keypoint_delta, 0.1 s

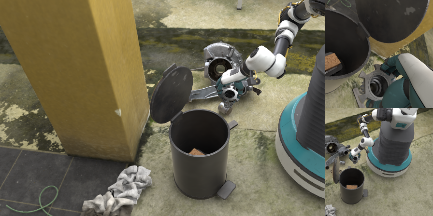R 183 1015 976, 2 100 -1, -95 2 30, 51, tips 15 14 124, 21 80 125, 4 79 125, -13 86 122, -28 77 110. Camera 1441, -7 74 67, 100 9 0

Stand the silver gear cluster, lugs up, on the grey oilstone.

R510542541488499502517500495t501536490i499481497m500488498r500495500l500500500
